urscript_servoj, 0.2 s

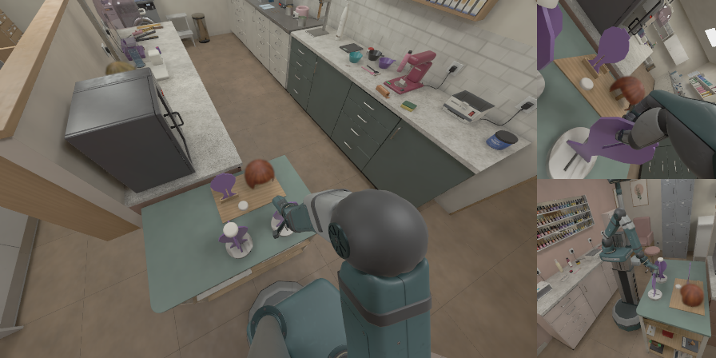R joints -77 39 125 -24 -17, 165 488 225, 19 4 -98, -1 100 4, 1, tips 15 39 124, 22 54 126, 4 55 125. Torso joints 852. Base. Head 63 57. Camera -28 235 970, 25 48 -84, 89 -46 0
servoj([-1.3493, 0.6722, 2.1881, -0.4255, -0.2921])
rq_move(253)
set_thumb([0.015, 0.039, 0.124])
set_index([0.022, 0.054, 0.126])
set_middle([0.004, 0.055, 0.125])
set_torso([0.852])
set_base([0.000, 0.000, 0.0000])
set_head([1.0983, 1.0010])

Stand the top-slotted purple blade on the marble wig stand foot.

servoj([-1.3480, 0.6725, 2.1884, -0.4262, -0.2942])
rq_move(255)
set_thumb([0.016, 0.044, 0.123])
set_index([0.021, 0.050, 0.124])
set_middle([0.004, 0.052, 0.124])
set_base([0.000, 0.000, -0.0001])
